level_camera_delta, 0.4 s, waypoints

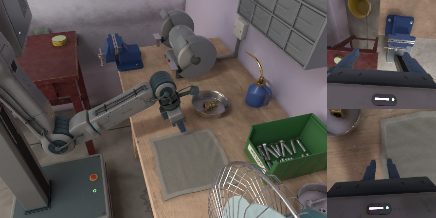R 71 671 631, 33 94 8, 23 1 -97, 28. L -238 387 1214, 0 100 0, 26 0 -96, 110. Camera 714, 1 68 73, 100 -1 0

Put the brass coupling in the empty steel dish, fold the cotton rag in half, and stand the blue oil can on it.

R500527501500500500500 L500500500500500500500
